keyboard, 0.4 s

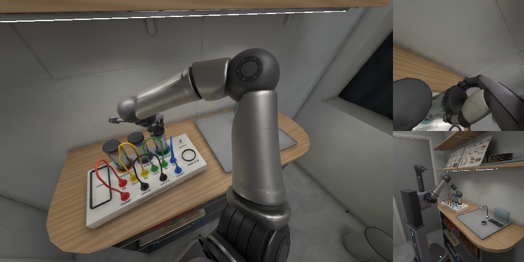R -165 384 385, -1 100 -1, 21 1 98, 49, tips 9 9 104, 22 69 105, 6 72 105, -8 36 47. Base. Head -43 45. Camera 1411, 0 70 71, 100 0 0

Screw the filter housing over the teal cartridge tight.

> a1 w1 e3 x15 thumb 2 0 0
